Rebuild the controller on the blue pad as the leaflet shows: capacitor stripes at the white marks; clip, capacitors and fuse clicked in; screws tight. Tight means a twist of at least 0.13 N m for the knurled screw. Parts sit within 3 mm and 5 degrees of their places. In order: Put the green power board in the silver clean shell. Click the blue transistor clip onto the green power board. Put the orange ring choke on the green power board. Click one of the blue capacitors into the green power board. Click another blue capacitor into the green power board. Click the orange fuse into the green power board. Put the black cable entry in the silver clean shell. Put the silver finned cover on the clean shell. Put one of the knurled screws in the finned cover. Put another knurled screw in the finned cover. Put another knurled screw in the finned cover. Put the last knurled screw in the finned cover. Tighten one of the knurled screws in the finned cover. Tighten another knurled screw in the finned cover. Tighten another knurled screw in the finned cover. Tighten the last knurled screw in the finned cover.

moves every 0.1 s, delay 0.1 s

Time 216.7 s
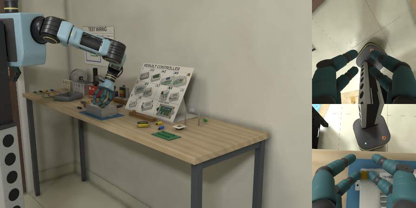C512 R424591701463586466432500574027t519478631i519522631m481514629r481486629e452521647 L286566759500600500600500509022t518519631i519481631m481481631r481519631e224503715

R501500504500577501500e509486442
R503500504501577501500
R504500503501577501500
R505500503501576501500
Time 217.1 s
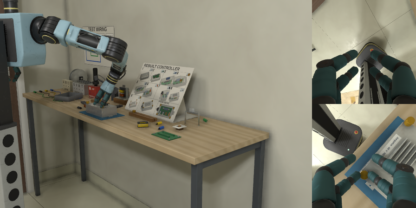C512 R423592704452587512524501597027t519478631i519522631m481514629r481486629e455517629 L286566759500600500600500509022t518519631i519481631m481481631r481519631e224503715

R505500502501573501500
R505500501501569501500
R503499501502568501500
R503498501502569500500
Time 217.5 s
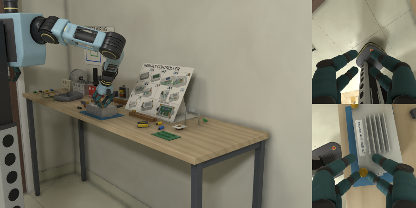C512 R426592705473588540583501555027t519478631i519522631m481512628r481486629e454512615 L286566759500600500600500509022t518519631i519481631m481481631r481519631e224503716

R502497503503564500500
R502496505504555499500
R502496505504538499500
R501497503503522499500m500491495r500510495
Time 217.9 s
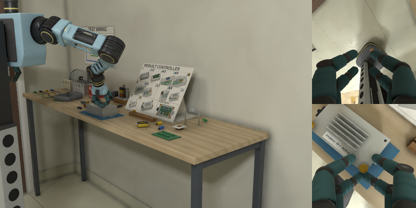C512 R428592705510587548598501479027t519478631i519522631m481505625r481493627e453516614 L286566759500600500600500509022t518519631i519481631m481481631r481519631e224503716

hold
hold
hold
hold
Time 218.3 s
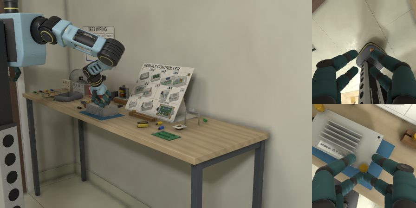C512 R428592706516586547594501466027t519478631i519522631m481505625r481493627e452519616 L286566759500600500600500509022t518519631i519481631m481481631r481519631e224503716

R499496500500499500500t500495500i500506500m500517505r500484504
R499493499t500492500i500508500m500525506r500477505
R500487498499496498500
R502482496497492496500m500515502r500486502
R505480494493484491500i500502500
